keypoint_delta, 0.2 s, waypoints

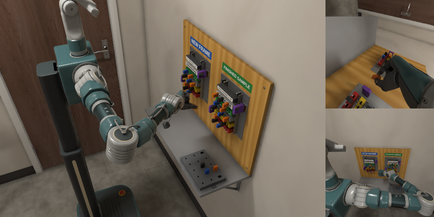R 115 837 1084, 82 48 33, -47 21 86, 0, tips 15 35 124, 16 56 125, 7 45 63, -10 42 56, -22 42 51. Base. Camera 1974, -2 62 79, 100 3 0

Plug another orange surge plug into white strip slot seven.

R485491539512466513512466514t502517494i503484493m500500500r500500500l500500500 B500500500
